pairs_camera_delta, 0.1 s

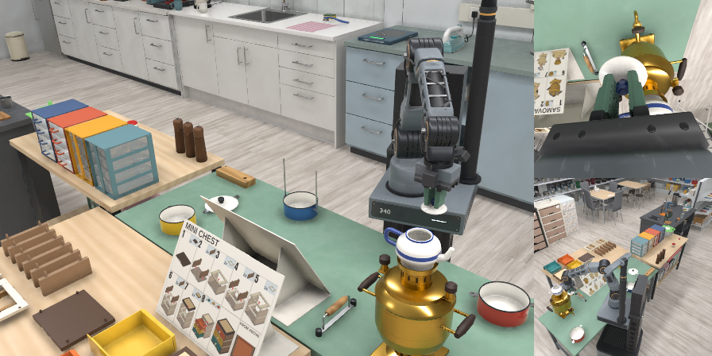R 424 56 1380, 5 89 45, 73 28 -62, 16. Base. Camera 1816, -6 -89 -45

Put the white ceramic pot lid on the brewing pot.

position x=-21 y=-17 z=-43 rotation rx=+0.3 ry=-0.2 rz=-0.5 grip=-16 | base forward=+0 left=+0 turn_left=+0.0
